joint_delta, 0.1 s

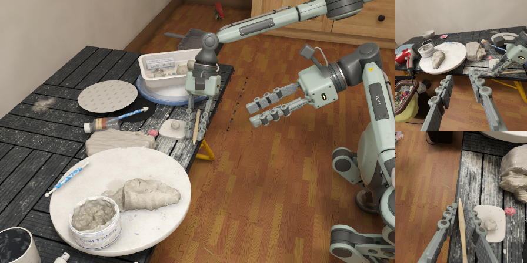R joints 66 -2 -70 22 86 -65 -70, 714 37 322, 4 42 -90, 100 -8 0, 20. L joints 38 32 -71 125 -17 -106 83, 542 129 486, 83 30 -47, 34 -94 0, 37. Torso joints 18. Camera 475 809 972, 23 -75 -63, -96 -28 -1

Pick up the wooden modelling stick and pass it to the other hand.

R500497497496497502501490
